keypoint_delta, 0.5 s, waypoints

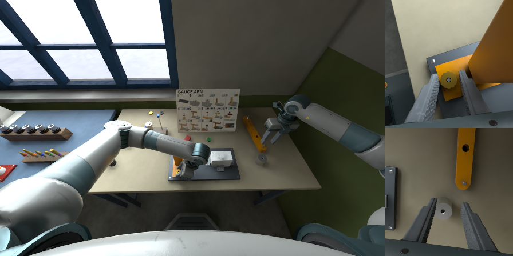R 419 596 400, 0 100 0, 100 0 2, 46. L -76 698 267, -42 91 6, 15 0 99, 38. Base. Head 0 50. Camera 737, 0 77 64, 100 0 0

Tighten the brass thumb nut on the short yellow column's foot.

R501500500499501500499501501 L491500477537500526499501563 B500500500 E500500
